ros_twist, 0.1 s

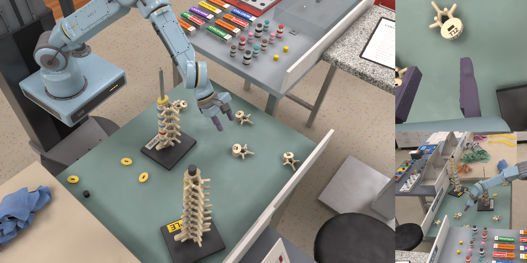R 725 115 103, 59 -4 -81, -7 -100 0, 49. Base. Camera 1070 -514 967, -35 51 -78, 81 59 2

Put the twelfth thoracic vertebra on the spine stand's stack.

twist: {linear: {x: 0.102, y: -0.009, z: -0.125}, angular: {x: 0.02, y: 0.00, z: -0.21}}
gripper: {position: 0.049}
cmd_vel: {linear: {x: 0.000, y: 0.000}, angular: {z: 0.00}}
